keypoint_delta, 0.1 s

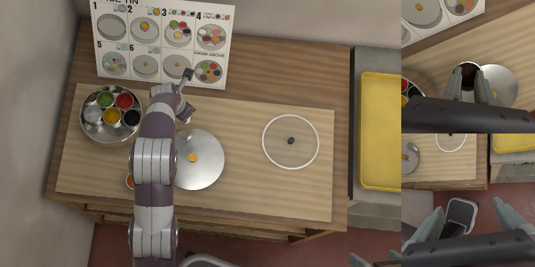R 421 1144 42, -19 90 39, 98 18 7, 94. L -40 1284 467, 17 97 20, 77 0 -63, 27. Base. Camera 1423, 1 96 29, 100 -1 0

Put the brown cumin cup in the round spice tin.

R500500500500500500500500500 L446500493503501496494502501 B500500500
